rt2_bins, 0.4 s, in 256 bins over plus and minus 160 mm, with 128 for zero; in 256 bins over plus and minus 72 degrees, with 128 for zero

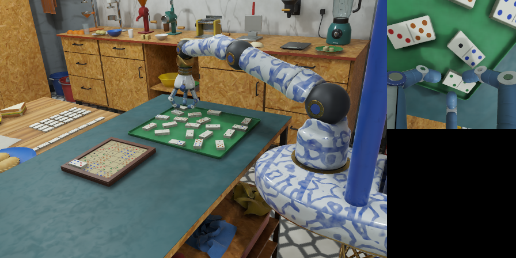R 689 -225 18, 7 4 -100, 100 -2 7, 37, tips 0 -27 133, 23 14 133, -23 13 133. Base. Camera -110 892 546, 51 -75 -42, -84 -54 -5

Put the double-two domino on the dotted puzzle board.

0 128 128 123 128 128 128 204 128 131 127 126 126 127 131 126 127 128 128 128
